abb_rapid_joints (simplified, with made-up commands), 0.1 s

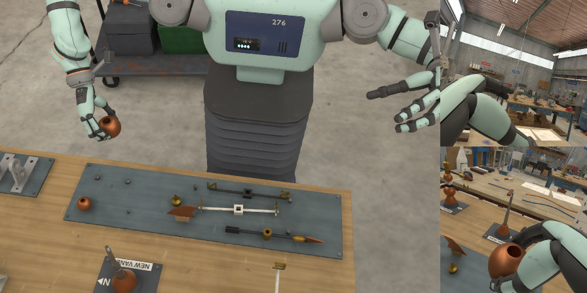R joints 35 129 -58 136 155 -8 -9, 345 -339 238, 3 49 -87, 100 -6 0, 44, tips 13 8 104, 20 65 106, 5 65 105. L joints 54 76 -10 115 87 -43 92, 506 196 564, 34 -89 -29, -88 -20 -42, 81, tips 13 10 103, 18 -89 104, 3 -89 105. Torso joints 283. Base. Camera 943 23 997, -61 -9 -79, -15 99 0
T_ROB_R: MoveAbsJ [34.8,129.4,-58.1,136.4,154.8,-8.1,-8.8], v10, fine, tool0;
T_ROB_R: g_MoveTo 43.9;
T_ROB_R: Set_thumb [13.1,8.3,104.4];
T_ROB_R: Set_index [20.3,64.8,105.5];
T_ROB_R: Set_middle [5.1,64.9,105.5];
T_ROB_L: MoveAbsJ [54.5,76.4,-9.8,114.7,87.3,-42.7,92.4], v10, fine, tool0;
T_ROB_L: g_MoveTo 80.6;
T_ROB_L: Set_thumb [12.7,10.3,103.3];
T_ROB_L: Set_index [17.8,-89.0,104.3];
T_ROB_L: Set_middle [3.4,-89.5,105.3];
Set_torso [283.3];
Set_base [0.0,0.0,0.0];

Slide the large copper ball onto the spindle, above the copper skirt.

T_ROB_R: MoveAbsJ [40.2,132.7,-53.5,134.6,151.0,-17.8,7.3], v300, fine, tool0;
T_ROB_R: g_MoveTo 29.0;
T_ROB_R: Set_thumb [14.0,26.3,102.4];
T_ROB_R: Set_index [19.1,55.7,104.3];
T_ROB_R: Set_middle [5.2,56.1,103.2];
T_ROB_L: MoveAbsJ [54.6,76.4,-9.9,114.7,87.3,-42.7,92.4], v10, fine, tool0;
Set_base [0.2,-0.1,0.0];
